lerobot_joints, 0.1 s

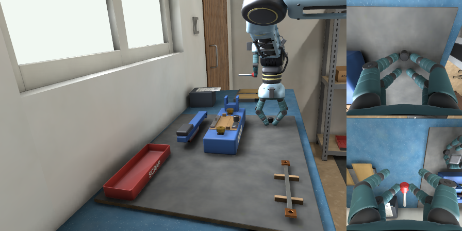R joints 123 36 -127 101 -66 70 128, 483 -162 164, 0 0 -100, -24 97 0, 57, tips 19 -37 131, 19 37 131, -19 16 131, -19 -16 131. L joints 101 12 -121 102 -85 61 -80, 398 12 27, 0 2 -100, -97 -24 -1, 21, tips 19 19 131, 19 -18 131, -19 -13 131, -19 13 130. Torso joints 684. Base. Camera 195 865 336, 56 -77 -30, -82 -56 -10
{"right_j1.pos": 123.4, "right_j2.pos": 36.2, "right_j3.pos": -127.2, "right_j4.pos": 101.4, "right_j5.pos": -66.1, "right_j6.pos": 70.4, "right_j7.pos": 128.5, "right_grip.pos": 51, "right_thumb_x.pos": 18.6, "right_thumb_y.pos": -36.9, "right_thumb_z.pos": 130.8, "right_index_x.pos": 18.6, "right_index_y.pos": 36.6, "right_index_z.pos": 130.8, "right_middle_x.pos": -18.6, "right_middle_y.pos": 15.9, "right_middle_z.pos": 130.7, "right_ring_x.pos": -18.6, "right_ring_y.pos": -15.7, "right_ring_z.pos": 130.7, "left_j1.pos": 101.0, "left_j2.pos": 11.7, "left_j3.pos": -121.0, "left_j4.pos": 101.8, "left_j5.pos": -85.1, "left_j6.pos": 61.0, "left_j7.pos": -80.3, "left_grip.pos": 19, "left_thumb_x.pos": 18.7, "left_thumb_y.pos": 19.0, "left_thumb_z.pos": 130.7, "left_index_x.pos": 18.6, "left_index_y.pos": -18.3, "left_index_z.pos": 130.9, "left_middle_x.pos": -18.6, "left_middle_y.pos": -13.1, "left_middle_z.pos": 130.5, "left_ring_x.pos": -18.6, "left_ring_y.pos": 12.7, "left_ring_z.pos": 130.3, "t1.pos": 683.6, "forward.pos": 0.0, "left.pos": 0.0, "turn_left.pos": 0.0}

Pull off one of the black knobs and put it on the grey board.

{"right_j1.pos": 123.4, "right_j2.pos": 36.2, "right_j3.pos": -127.1, "right_j4.pos": 101.4, "right_j5.pos": -66.1, "right_j6.pos": 70.4, "right_j7.pos": 128.5, "right_grip.pos": 52, "right_thumb_x.pos": 18.6, "right_thumb_y.pos": -37.0, "right_thumb_z.pos": 130.9, "right_index_x.pos": 18.6, "right_index_y.pos": 36.9, "right_index_z.pos": 130.8, "right_middle_x.pos": -18.6, "right_middle_y.pos": -1.0, "right_middle_z.pos": 124.1, "right_ring_x.pos": -18.6, "right_ring_y.pos": 1.3, "right_ring_z.pos": 123.5, "left_j1.pos": 100.9, "left_j2.pos": 11.6, "left_j3.pos": -121.1, "left_j4.pos": 101.7, "left_j5.pos": -85.1, "left_j6.pos": 61.1, "left_j7.pos": -80.4, "left_grip.pos": 33, "left_thumb_x.pos": 18.7, "left_thumb_y.pos": 25.6, "left_thumb_z.pos": 130.8, "left_index_x.pos": 18.6, "left_index_y.pos": -26.8, "left_index_z.pos": 131.0, "left_middle_x.pos": -18.6, "left_middle_y.pos": -19.5, "left_middle_z.pos": 130.9, "left_ring_x.pos": -18.6, "left_ring_y.pos": 20.2, "left_ring_z.pos": 131.2, "t1.pos": 683.6, "forward.pos": 0.0, "left.pos": 0.0, "turn_left.pos": 0.0}
